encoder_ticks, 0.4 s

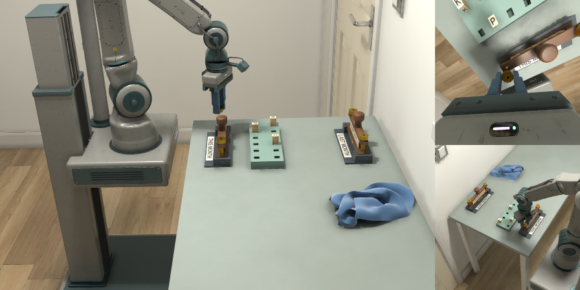R joints -20 -10 -21 140 -5 49 -154, 327 -13 876, 0 0 -100, -40 -91 0, 25. Torso joints 369. Camera 405 -1619 1594, -5 88 -47, 100 3 -4
1818,1939,1810,3642,1996,2605,301,25,369

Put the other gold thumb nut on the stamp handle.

1819,1959,1802,3633,2003,2594,287,15,369
